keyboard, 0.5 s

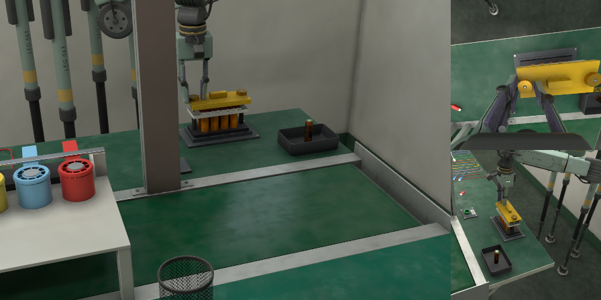R -73 510 1328, 0 100 0, 98 0 22, 31. Camera 633, 0 45 89, 100 -1 0

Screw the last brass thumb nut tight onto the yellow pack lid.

> a1 f1 w1 q60
